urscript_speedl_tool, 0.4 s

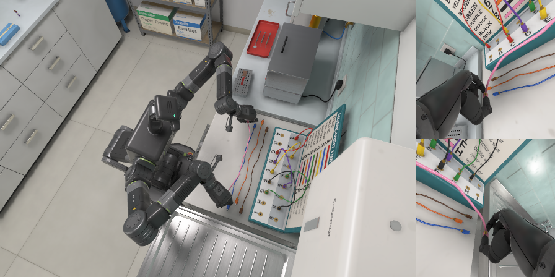R -13 1119 222, -5 98 -19, 79 -8 -61, 2, tips 17 34 106, 18 58 108, 7 45 62, -10 43 56, -22 42 50. L 127 1119 620, 7 98 19, -100 6 5, 2, tips 17 -34 106, 18 -58 108, 6 -45 62, -10 -44 56, -22 -42 50. Base. Camera 1222, -6 90 43, 100 7 0

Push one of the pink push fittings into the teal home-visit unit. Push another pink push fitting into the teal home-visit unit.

speedl(in_tool([-0.025, 0.043, -0.041, 0.00, 0.70, 0.17]), a=5) # right
rq_move(255) # right
set_thumb([0.000, 0.000, 0.000]) # right
set_index([0.000, 0.000, 0.000]) # right
set_middle([0.000, 0.000, 0.000]) # right
set_ring([0.000, 0.000, 0.000]) # right
set_little([0.000, 0.000, 0.000]) # right
speedl(in_tool([0.114, -0.001, -0.067, -0.01, 0.72, -0.12]), a=5) # left
rq_move(255) # left
set_thumb([0.000, 0.000, 0.000]) # left
set_index([0.000, 0.000, 0.000]) # left
set_middle([0.000, 0.000, 0.000]) # left
set_ring([0.000, 0.000, 0.000]) # left
set_little([0.000, 0.000, 0.000]) # left
set_base([0.000, 0.000, 0.000])
